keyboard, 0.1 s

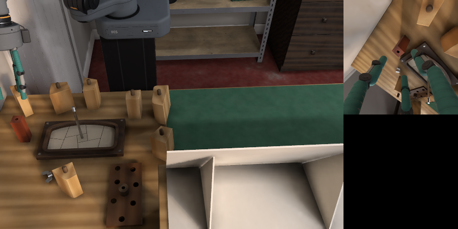R -475 694 751, 1 93 -38, -1 38 93, 65. Base. Camera 1718, 0 73 69, 100 1 0

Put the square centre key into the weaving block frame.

> a3 f10 s5 i1 q1 x4
